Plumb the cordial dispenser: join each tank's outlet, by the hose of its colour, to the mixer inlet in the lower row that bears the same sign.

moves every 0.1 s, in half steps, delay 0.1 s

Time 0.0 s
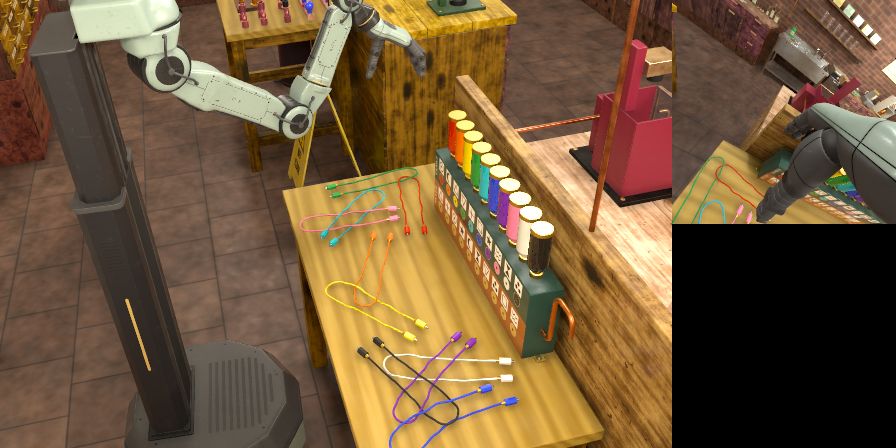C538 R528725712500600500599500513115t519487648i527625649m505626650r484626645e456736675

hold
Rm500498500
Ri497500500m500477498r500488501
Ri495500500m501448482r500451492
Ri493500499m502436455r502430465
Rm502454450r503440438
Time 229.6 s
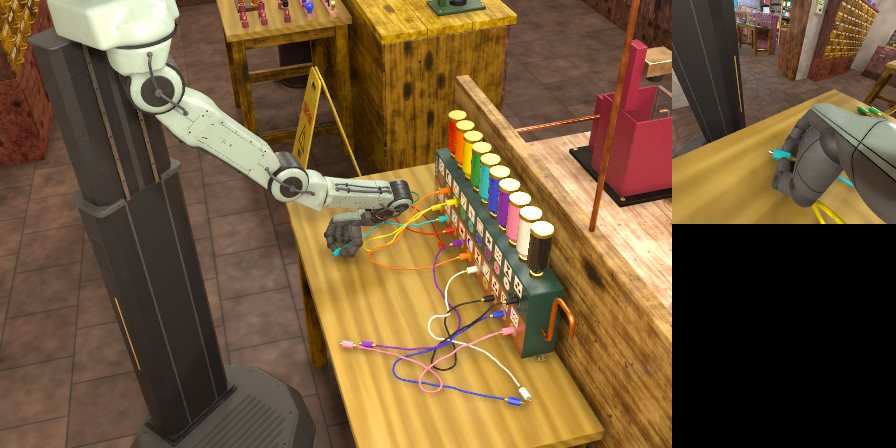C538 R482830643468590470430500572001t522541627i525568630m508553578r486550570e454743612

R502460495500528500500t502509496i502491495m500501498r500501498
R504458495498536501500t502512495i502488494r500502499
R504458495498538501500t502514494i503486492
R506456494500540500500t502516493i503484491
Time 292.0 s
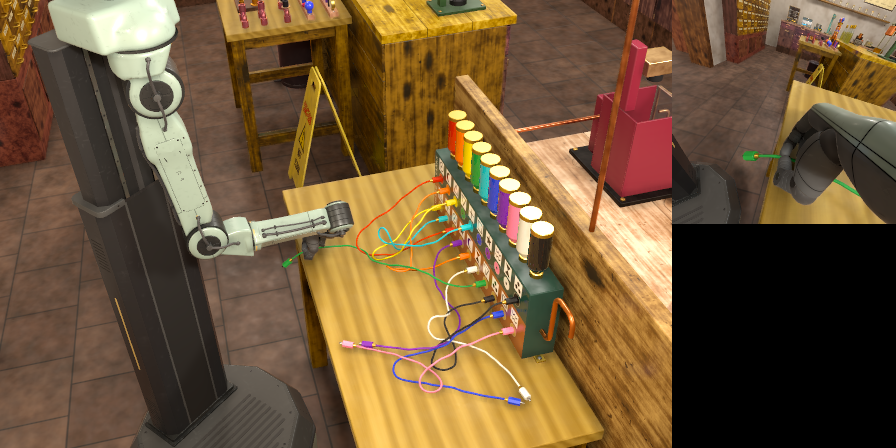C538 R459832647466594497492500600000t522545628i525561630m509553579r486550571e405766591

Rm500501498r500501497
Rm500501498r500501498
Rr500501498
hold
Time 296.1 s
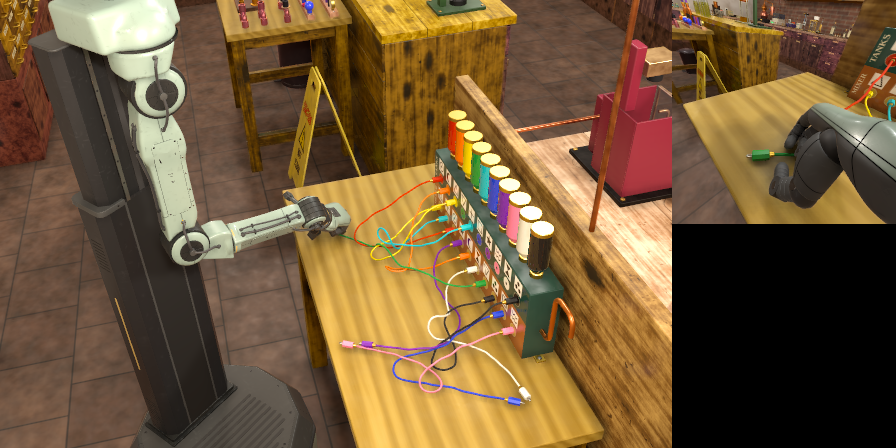C538 R471831671471590533575500566014t522533629i523580630m508553589r487549579e394767587

R487498514500480500500i500499500
R491498509500488500500
hold
hold
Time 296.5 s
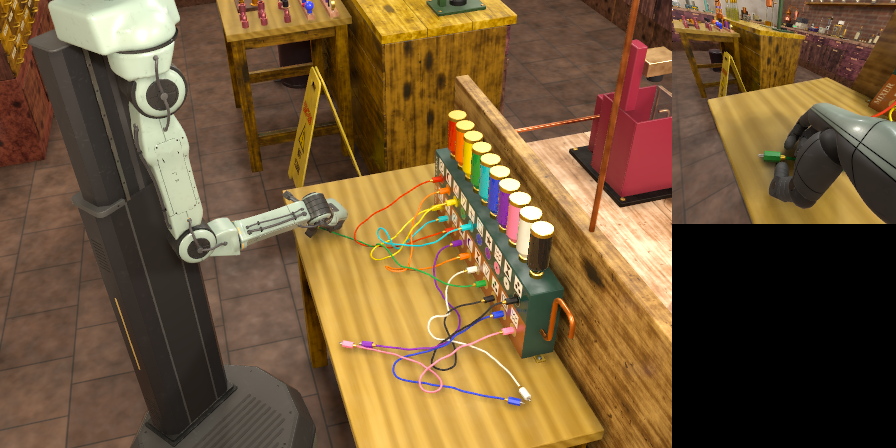C538 R468831674467590528565500576014t522533629i523579630m508553589r487549580e397767589

hold
R498500501501486502500
R496500505501470502500
R496500505501466502500
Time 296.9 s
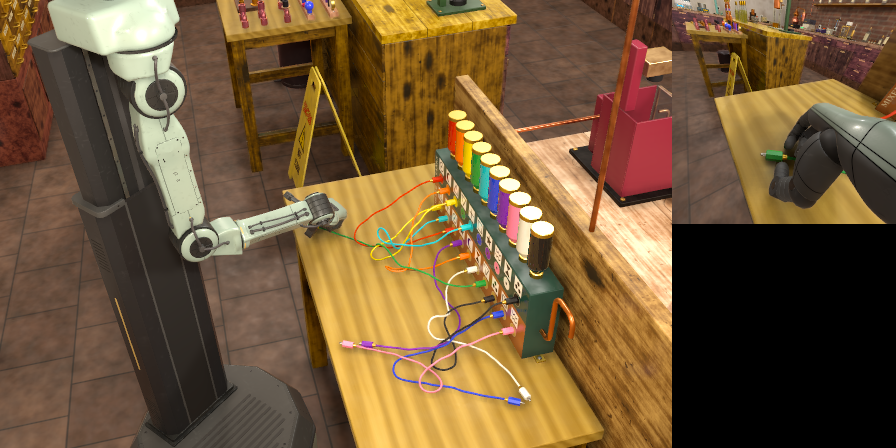C538 R467831674465590526559500581014t522533629i523579630m508553589r487549580e398767589

R496500505501468502500
R495500503500476500500
R495500503500484500500
R493500504
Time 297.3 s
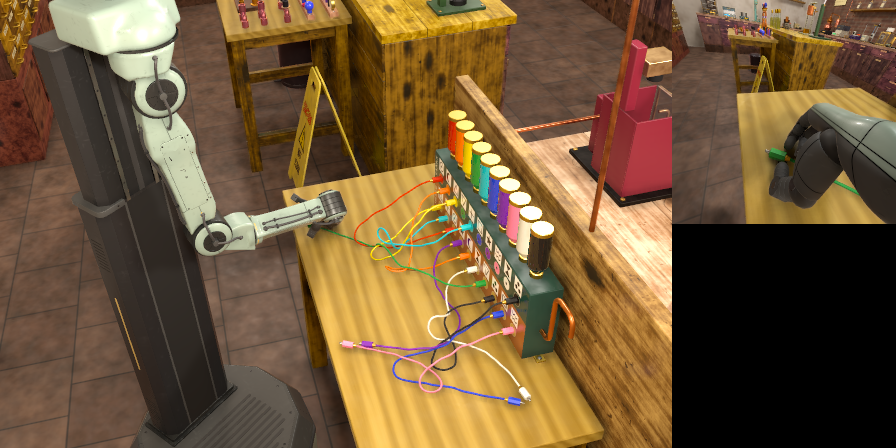C538 R466831674460590518540500592014t522533629i523579630m508553589r487549580e406766594

R492502502500498500500t500501500i500498500
R492508502t500505500i501495500
R493510504
Ri501495500
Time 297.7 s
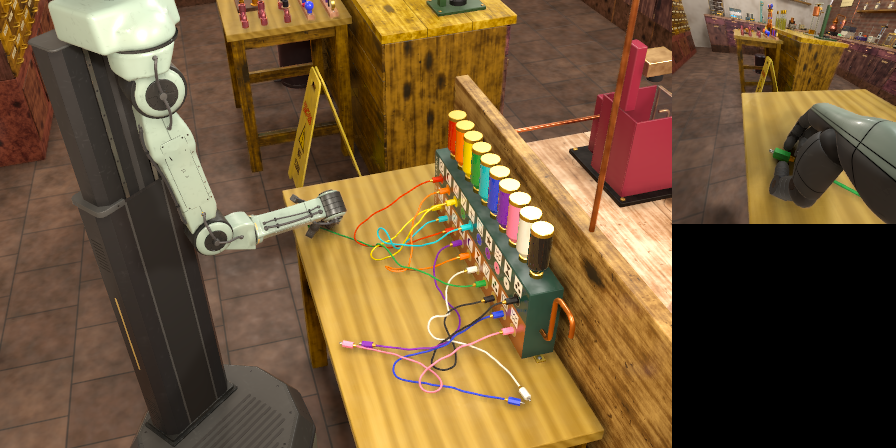C538 R464832675459590517538500592010t522536629i524576631m508553589r487549580e407766594

R497504499i500495500
Ri500495500
Rt499502500i500495500
Rt499503501i500499500
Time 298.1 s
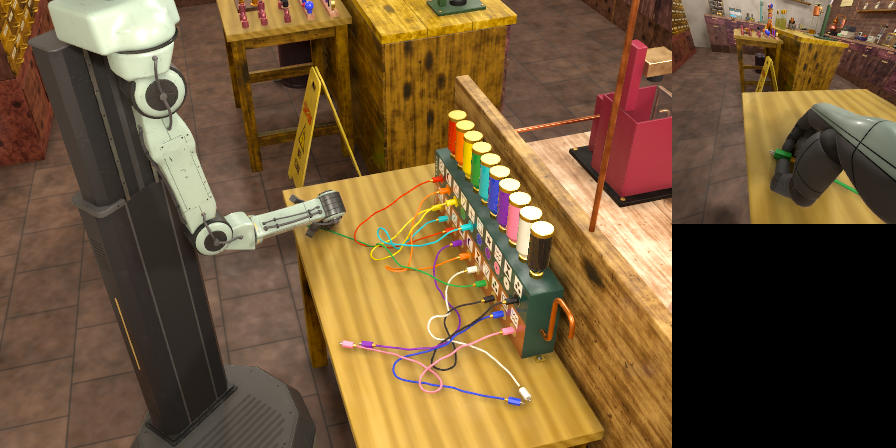C538 R464832675459590517538500592005t523538628i524571631m508553589r487549580e406766594

Rt500502499i501497498r500500499
Rt501510495i502489494m500500497r500500497
Rt502517491i504482489m500500496r500500496
Rt502519491i504482489
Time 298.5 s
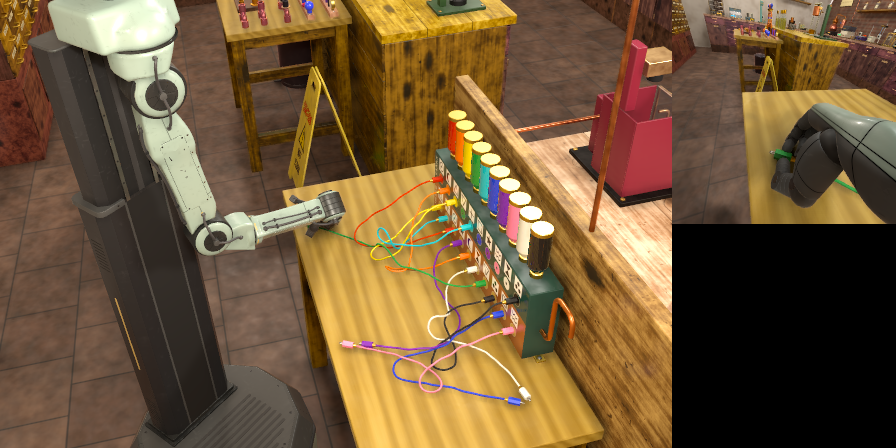C538 R464832675459590517538500592002t523540627i524569630m508553587r487549578e406766594

Rt502520491i504481489m500500496r500500497
Rm500500496r500500497
Rm500500496r500500497
R500500500m500500496r500501497
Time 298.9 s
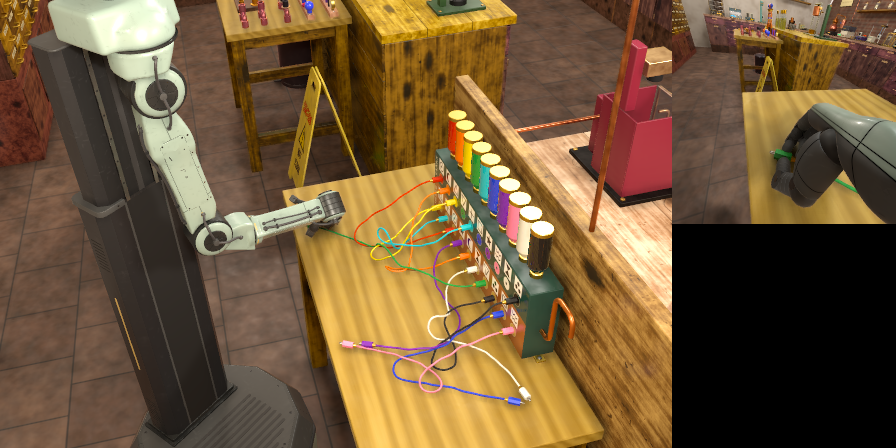C538 R464832675459590517538500592001t523540627i525568630m508553582r487549574e406766594

R502490499m500500496r500501497
R503478494500502500500t502518491i503483490r500501497
R510470481500508500500t502514493i503486492m500500497r500501497
R518470467500518500500t501510496i501490495m500500497r500501497
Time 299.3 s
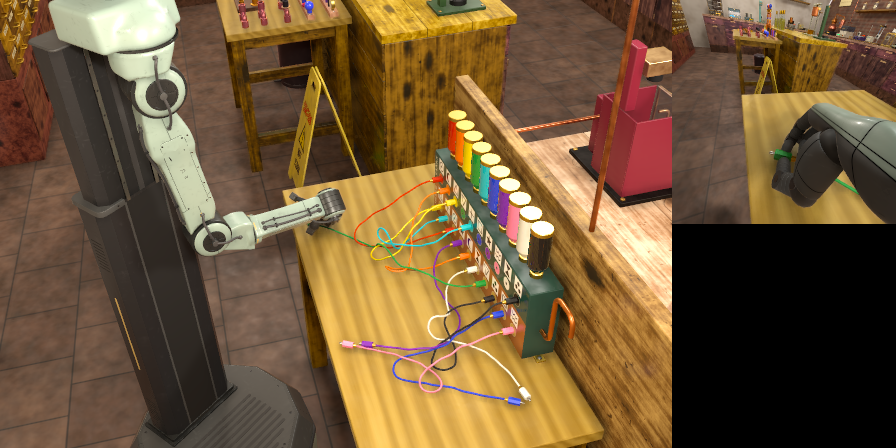C538 R464829674459590518540500592001t522540628i526568630m508553578r486550570e406766594

R522472458498528501500t501508497i499491496m500501497r500501497
R525474454498534501500t502511495i499489494r500501498
R526474453498536501500t503513494i502487493m500501500r500501499
R526474453498536501500t503515492i503485491
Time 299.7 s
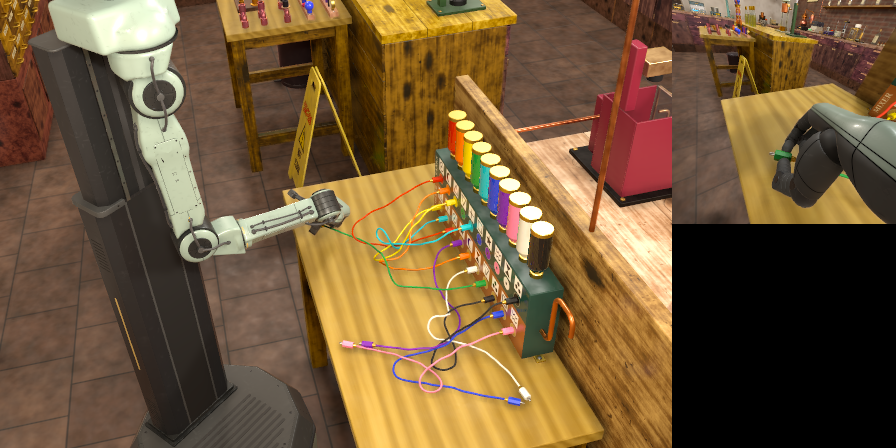C538 R470823665464590526559501581002t522540628i524568631m508554575r486551567e399767589

R526474453498536501500t503517491i503483490
R529476454498536501500t504519490i504482489
R533476456498536501500t504520489i501481488
R537476459498536501500
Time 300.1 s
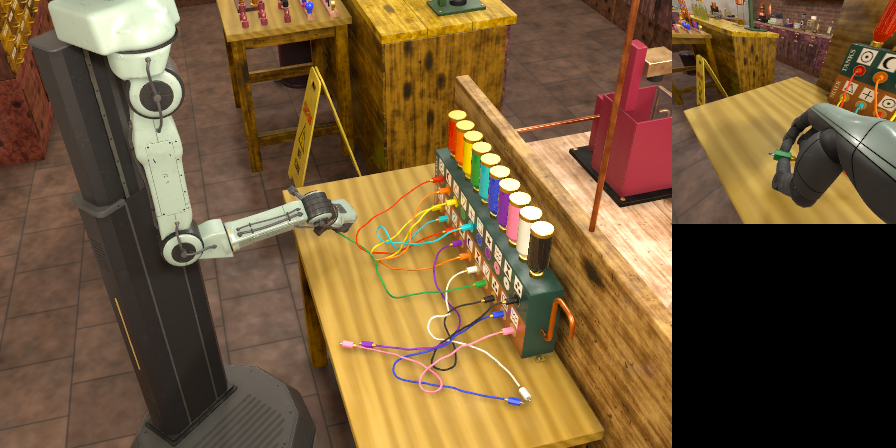C538 R476817655471589534579502561002t522540628i525568630m508554575r486552567e391766586

R538478461498536501500
R539478462498536501500
R541478463498538501500
R543478467498538501500
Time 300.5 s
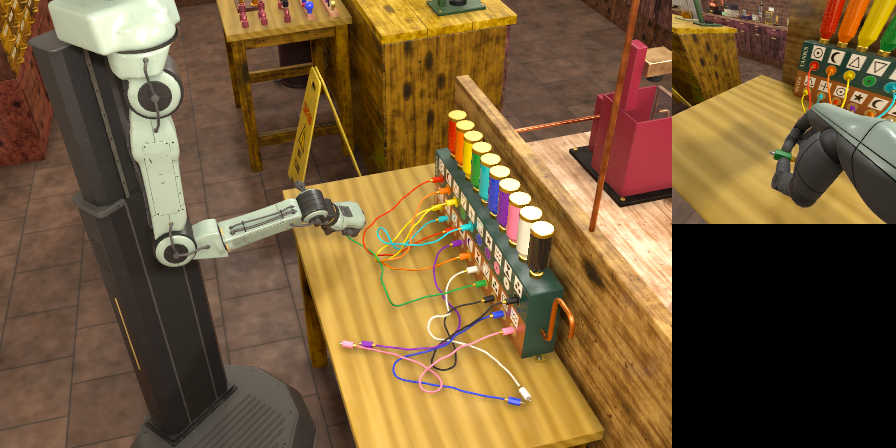C538 R486812646481589541593503537002t523540628i525568630m508554575r486552567e387766586

R542480469498536501500
R545480470498536501500
R547480469498536501500t503519491i503483490
R548480471498536501500t503519490
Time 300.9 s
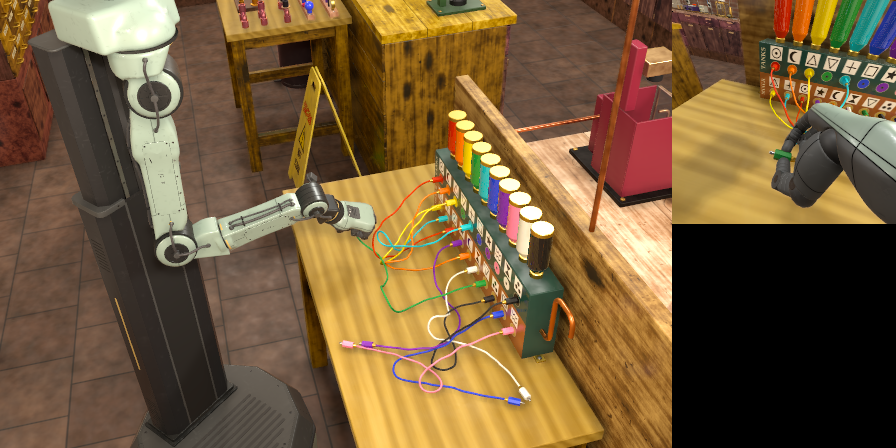C538 R496807639492589544599505509002t523540628i525568630m508554575r486552567e388766586

R547480474498538501500
R547480474498538501500i503482489
R549480477498536501500t504520489i503481488
R552480482499536503500
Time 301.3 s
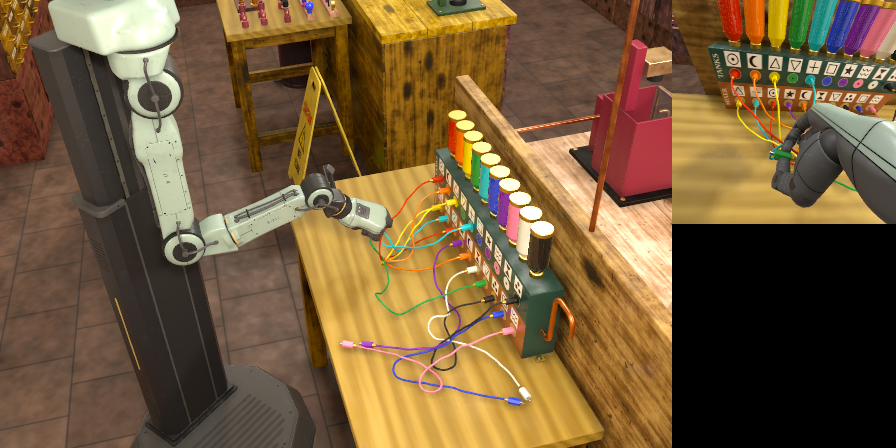C538 R507803633503590544598506481002t523540628i525568630m508554575r486552567e392766587

R551484485499536503500i504482489
R553484489500536500500
R555484492500536500500
R555484496498538501500
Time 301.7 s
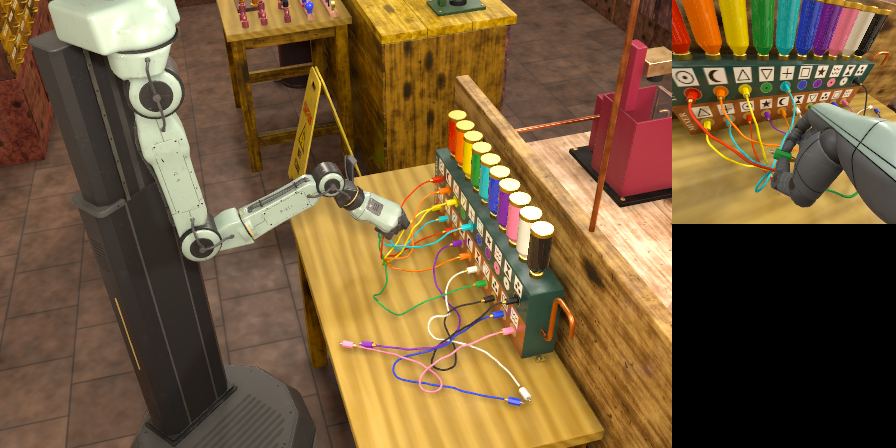C538 R519799630514589542589508454002t523540628i525568630m508554575r486552567e401766590

R556488501499538503500
R557488503501536502500
R558490504500536500500
R557490507500536500500
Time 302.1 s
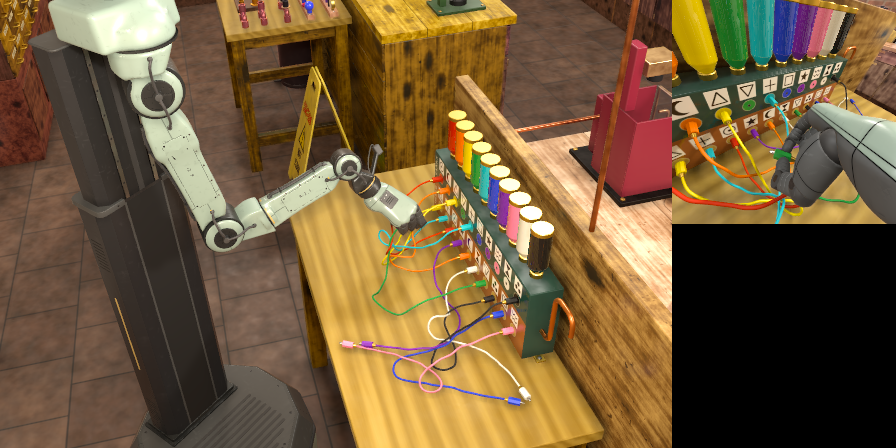C538 R533796630524590537572509431002t523540628i525568630m508554575r486552567e414765595

R557492507501536502500
R558496509501538502500
R558500509501538502500
R556504510501536502500
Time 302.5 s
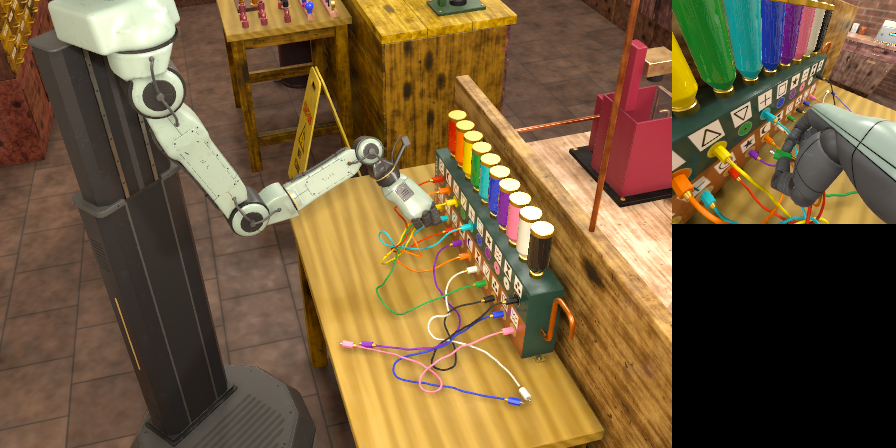C538 R546795632533590530549510414002t523540628i525568630m508554575r486552567e429760603

R549510509500536500500
R540516510500534500500
R528514509500528500500
R519508505500522500500
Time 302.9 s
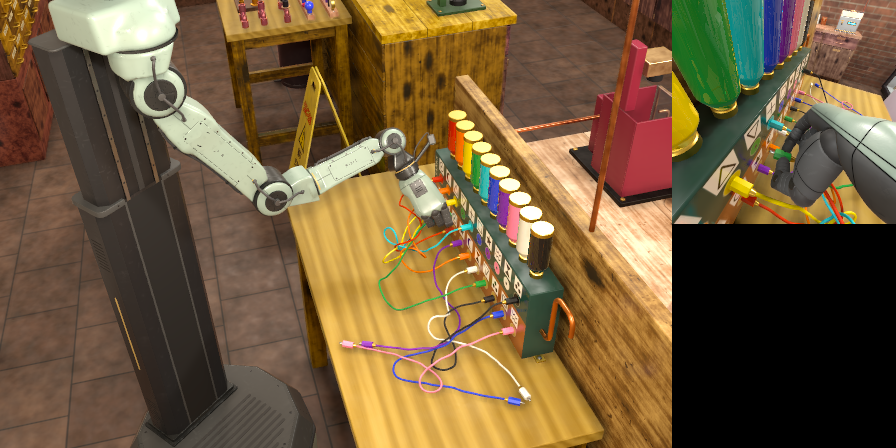C538 R556798633539590521525511404002t523540628i525568630m508554575r486552567e444752612

R510504501501512502500t503519491i504483490
R503502501501504502500t502515494i503487493m500500499r500501500
R500500500500502500500t501510496i502491495r500501499
Rt501509496i501492496
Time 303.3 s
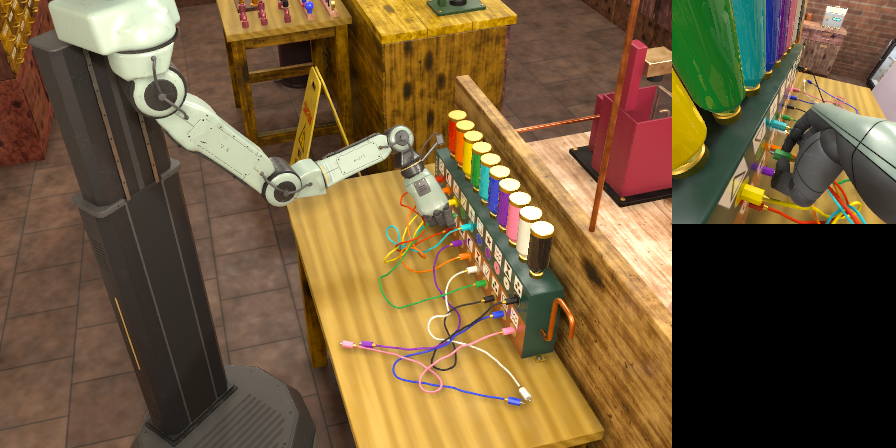C538 R558799634541590518517512402002t523540628i526568631m508554575r486552567e449747615

Rr499500500
Rt502509496m500500501r500499501
hold
R503498501499502503500
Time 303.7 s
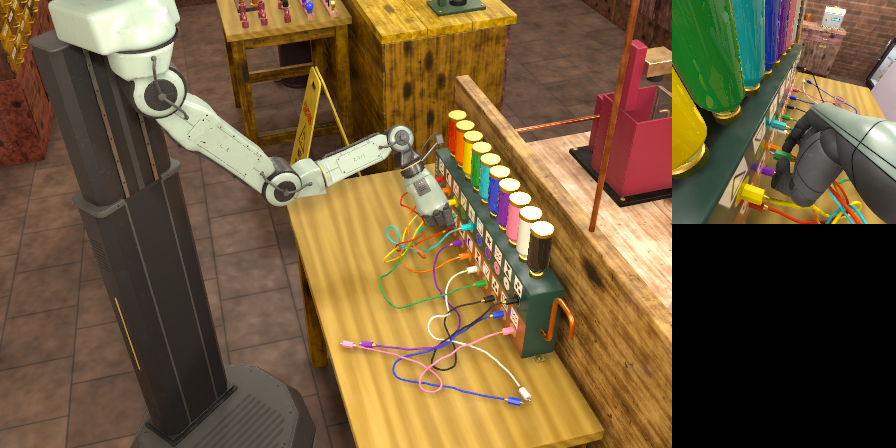C538 R558799634541590517516511402002t523540628i524569631m508554575r486552567e449747615

R506496503498508505500
R509496504498512505500
R511498503
R508500502
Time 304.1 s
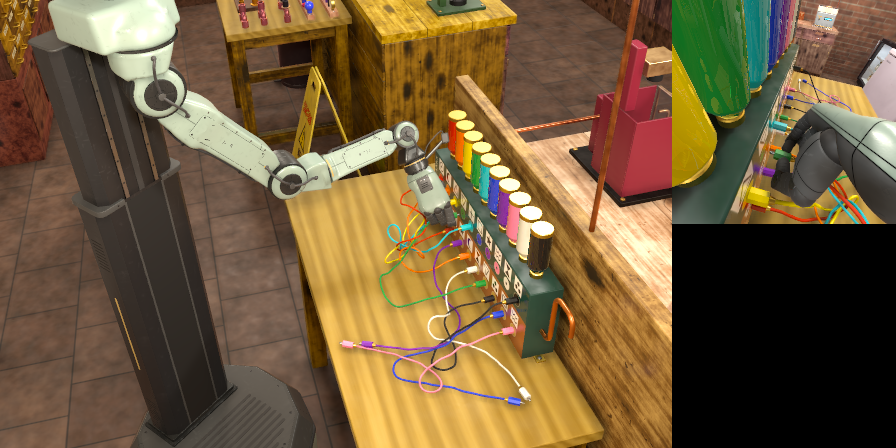C538 R560798634539591514510511401002t523540628i524569631m508554575r486552567e453744617

R507498501
R507498501
R508500502
R508500502
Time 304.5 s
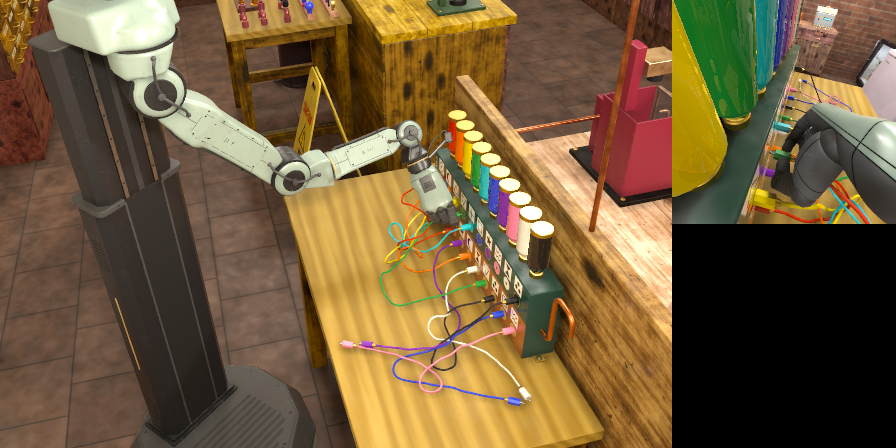C538 R561798635539591514510511401002t523540628i524569631m508554575r486552567e455742618

R507500501501502497500
R507500501502504495500t502511496i502489494
R508500502502502495500t503513494i503487492
R509500504502502495500t503515493i503485491
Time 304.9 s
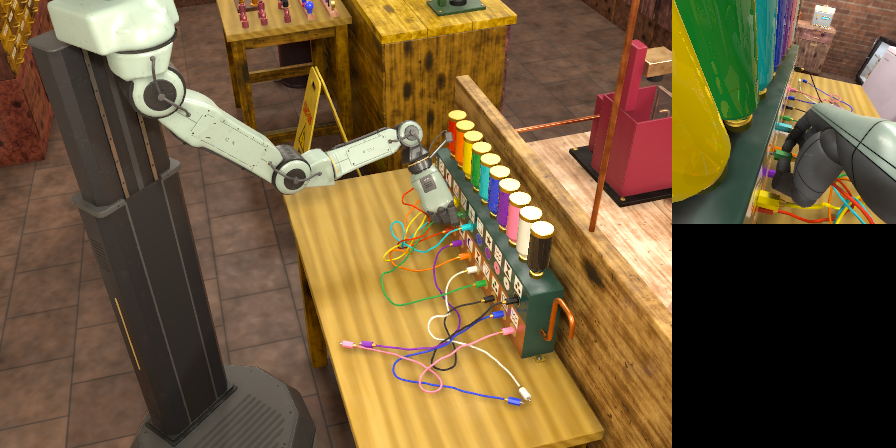C538 R562798635541590514509511401002t522540628i524569631m508554575r486552567e456741619

R511500503t504517492i504483490
R512498505501502497500t504519491i502481489
R515498506500502496500t505520490i502481488
R514498504i504481489
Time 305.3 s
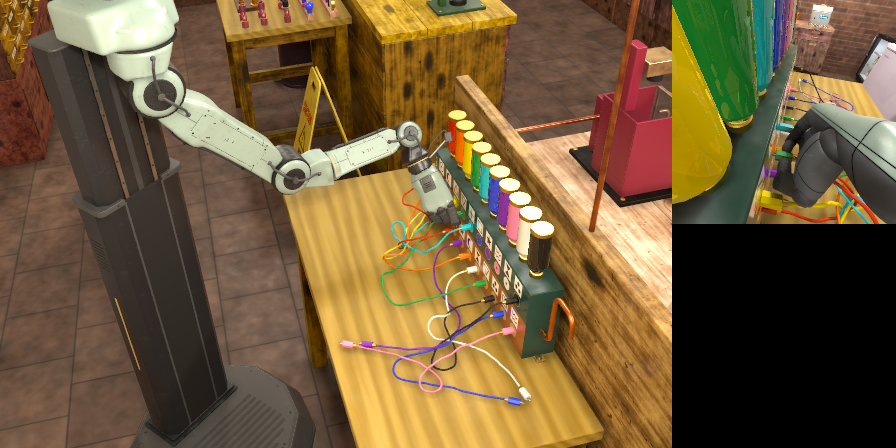C538 R563798635544589514507511401002t521541628i525568630m508554575r486552567e456741619

R516498505503502496500
R519498505
R519498505501500497500t505519490
R522498506
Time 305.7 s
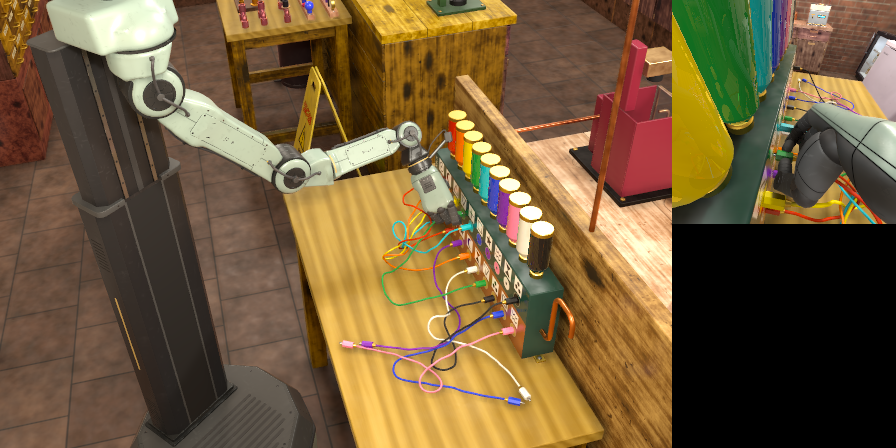C538 R564798635546588514506512401001t520541627i525568630m508554575r486552567e456741619

hold
hold
R517498506
R515498506
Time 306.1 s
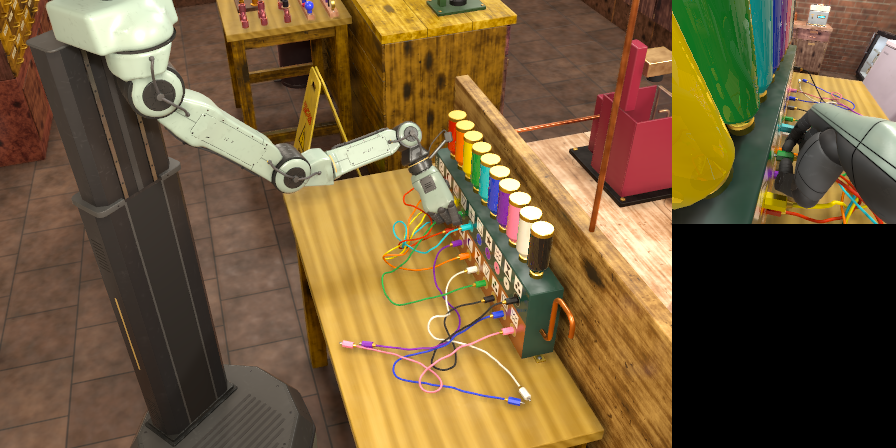C538 R564798635546588513506512401001t519541627i525568630m508554575r486552567e456741619

R506500503
R503500501t503511495i502489494
Rt499501499i500499499
Rt499500500i500501500
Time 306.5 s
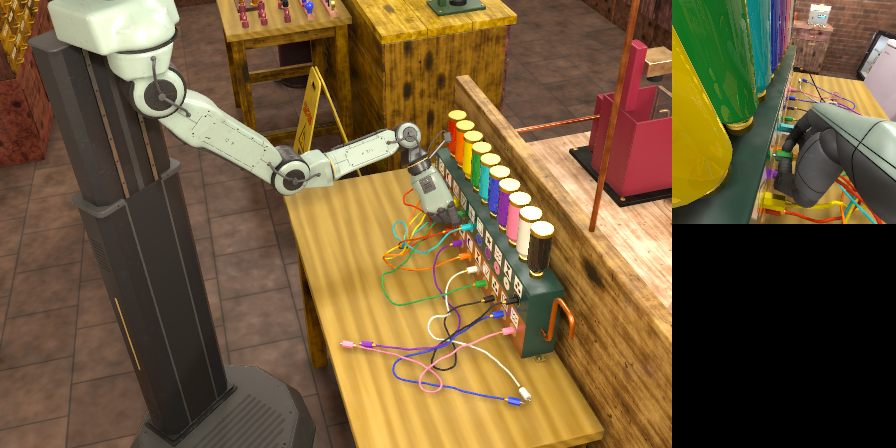C538 R564798635546587514507512401002t519540628i525568630m508554575r486552567e455742619

R504498500t500499500
hold
R503500501t501499500i500500499
Rt501496500i500503499
Ri500503500
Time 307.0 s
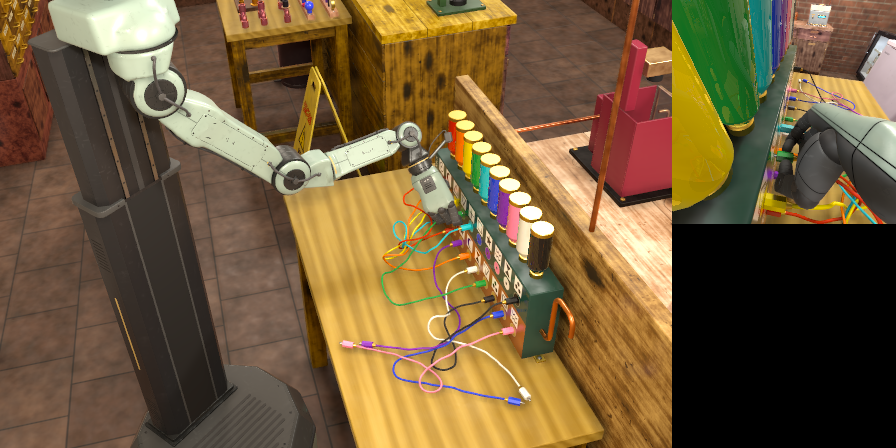C538 R564798635546588514507512401004t518539627i524570630m508554575r486552567e455742619

hold
Rm500500501r500500501
R493504499
R477508497
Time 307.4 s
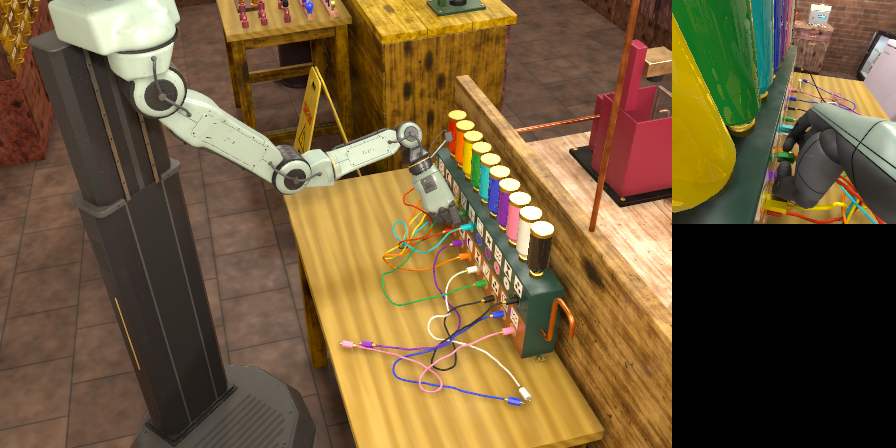C538 R564798635546588514507512401008t519536627i524573630m508554576r486552567e456742619

R469510494i499501500
R473508497
R483504498i500501500m500499503r500499502
Rt502501501i500502501m500499506r500498506
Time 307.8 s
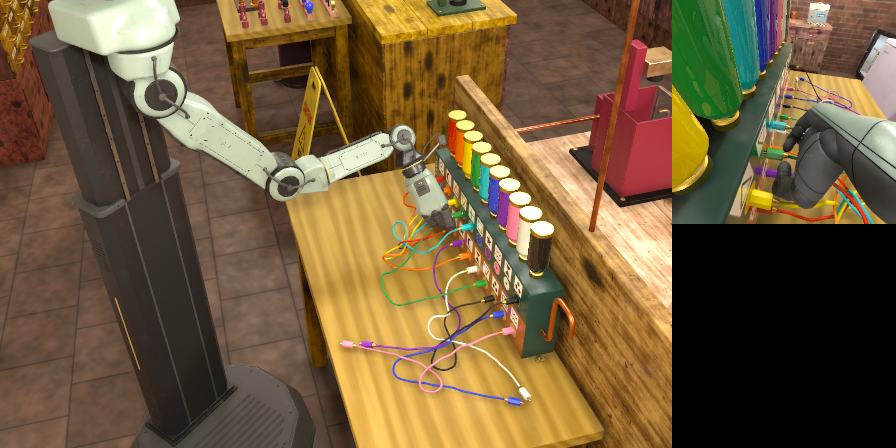C538 R559799634546588514507512401009t519535627i524574630m508554576r486552568e451746617

R499500498t502502501m500500507r500499506
Rt503500501i500499501m500499510r500498510
Rt501503500i500498500
R498500501t501501500i500498499r500499504
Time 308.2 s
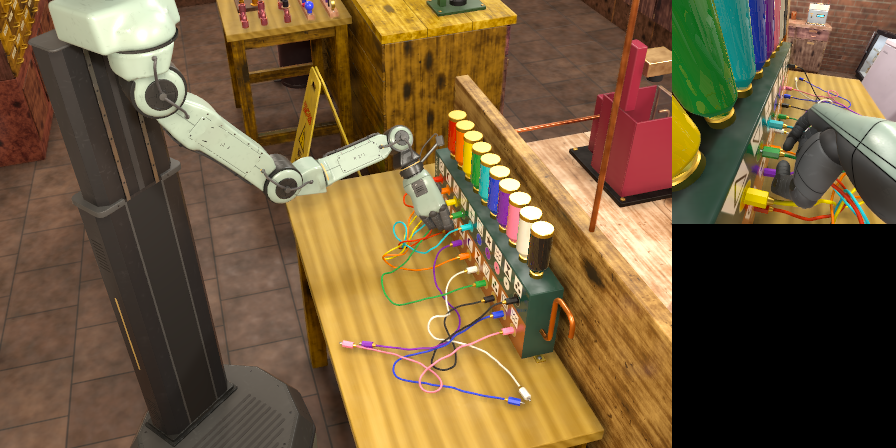C538 R558800634546588514507512401009t521537628i524575631m508553585r486549575e450746617

Rt501505498i501495497m500500499r500500499
Rt500501500i500499500m500500501r500500501
Ri500499500m500500501r500500501
Rt500503499i500496499m500500498r500500498
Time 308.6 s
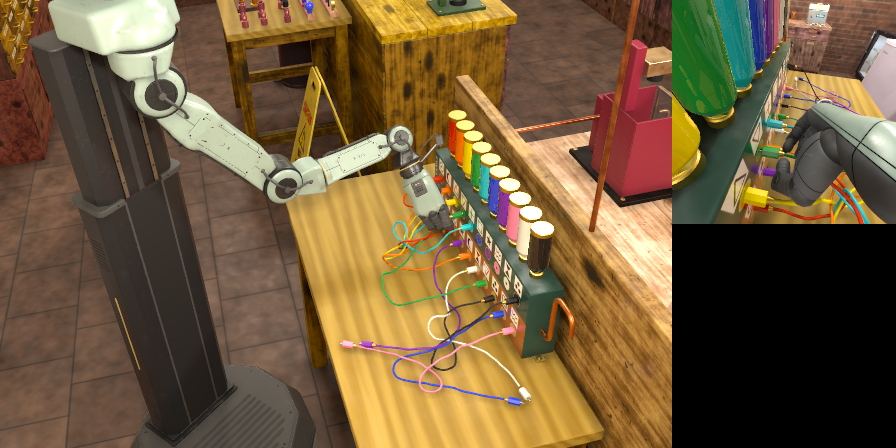C538 R558800634546588514507512401003t522540628i524572630m508552589r486548579e450746617

Rt500500501i500501501m500500501r501500500
Rm500500501r500500501
Rt500500501i500500501
R501496497t500504500i500495500
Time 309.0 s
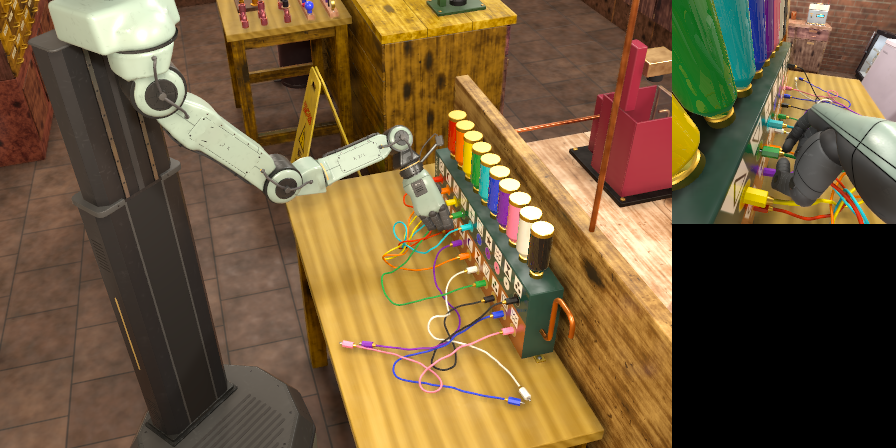C538 R558800634546588514507512401003t522540629i524572631m508552589r487548580e450746617

R503492496t500505500
R501494497t500505500i501495500
Rt500504500i500498500
Rt501504500i500501500
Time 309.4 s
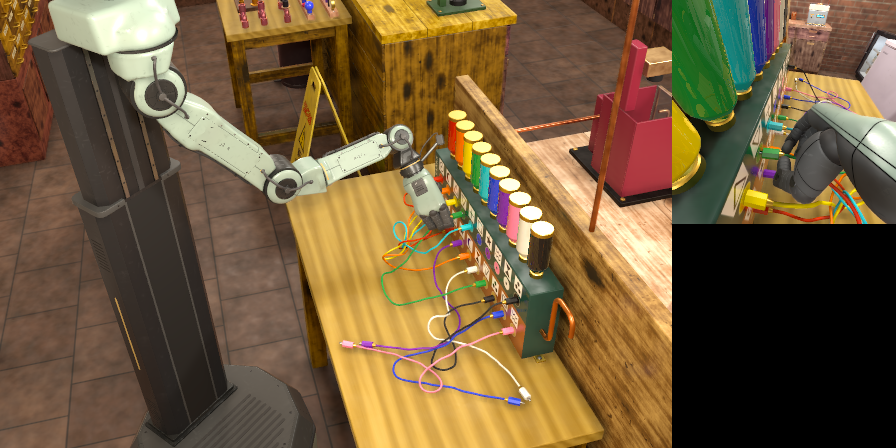C538 R558799634546588514507512401000t522544629i525567631m508552590r487548580e450746616

Rt501503498i501496498r500500499
Rt502511493i502487493m500500497r500500497
Rt503518488i504480488m500499496r500500496
Rt504520487i505480487
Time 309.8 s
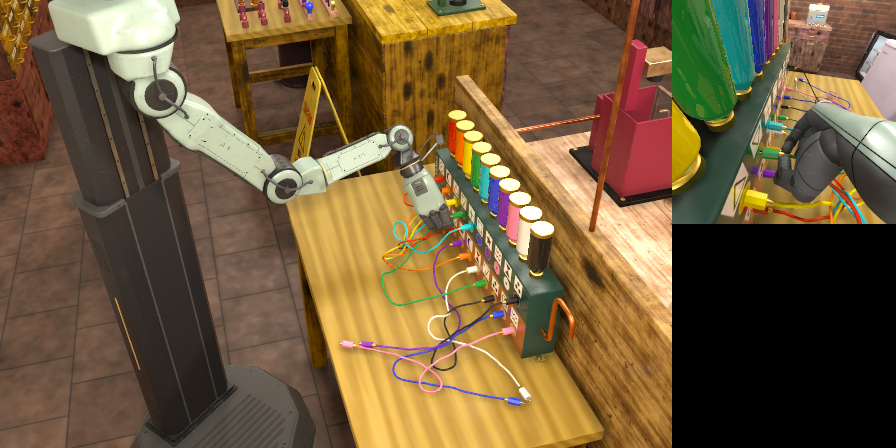C538 R558799634546588514507512401000t522546628i525566630m508552588r487549578e450746616

R503498501i504481488m500500496r500500496
R504496503m500500496
R505494504m500500496r500500497
R507494505m500500496r500501497
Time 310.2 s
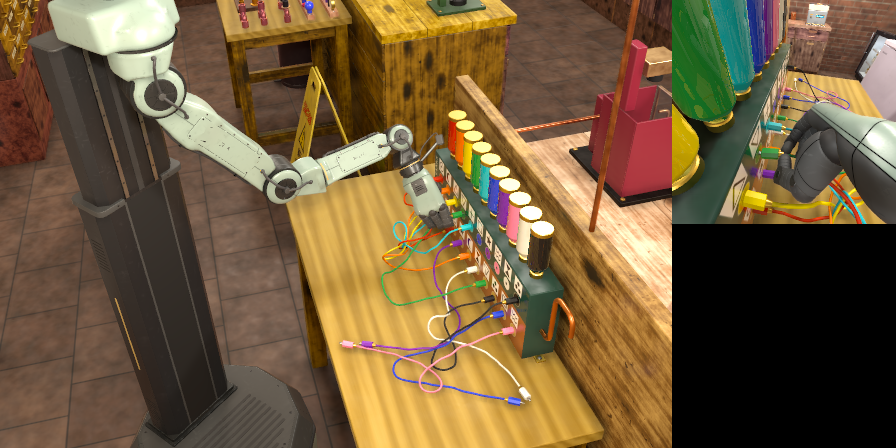C538 R558799634546588514506512401000t523547628i525564629m508552583r487549574e450747616

R510496506m500500496r500501497
R513496507
R517496506m500501497r500501497
R520496507
